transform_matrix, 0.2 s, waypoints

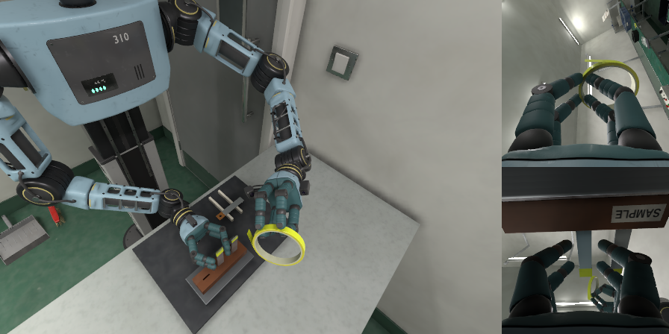R 511 -34 105, 100 0 1, 0 100 3, 35, tips 19 -26 131, 19 25 131, -19 25 131, -19 -25 131. L 623 -2 370, 42 -87 26, 52 -1 -85, 0, tips 19 7 130, 19 -10 130, -19 -12 132, -19 5 130. Base. Camera 713 -178 730, -43 51 -75, 72 70 6
right matrix: 0.006 0.003 1.000 0.511 0.029 1.000 -0.004 -0.034 -1.000 0.029 0.006 0.105; gripper: 0.035; thumb: 0.019 -0.026 0.131; index: 0.019 0.025 0.131; middle: -0.019 0.025 0.131; ring: -0.019 -0.025 0.131
left matrix: -0.745 0.521 0.416 0.623 -0.491 -0.006 -0.871 -0.002 -0.452 -0.854 0.260 0.370; gripper: 0.000; thumb: 0.019 0.007 0.130; index: 0.019 -0.010 0.130; middle: -0.019 -0.012 0.132; ring: -0.019 0.005 0.130
base: 0.000 0.000 0.000

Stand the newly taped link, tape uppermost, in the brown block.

right matrix: -0.001 0.004 1.000 0.476 0.024 1.000 -0.004 -0.027 -1.000 0.024 -0.001 0.125; gripper: 0.036; thumb: 0.019 -0.027 0.131; index: 0.019 0.026 0.131; middle: -0.019 0.026 0.131; ring: -0.019 -0.026 0.131
left matrix: -0.745 0.521 0.416 0.623 -0.491 -0.006 -0.871 -0.002 -0.452 -0.853 0.260 0.371; thumb: 0.019 -0.013 0.120; index: 0.017 0.023 0.106; middle: -0.021 0.020 0.113; ring: -0.021 -0.023 0.110
base: 0.001 0.001 0.000
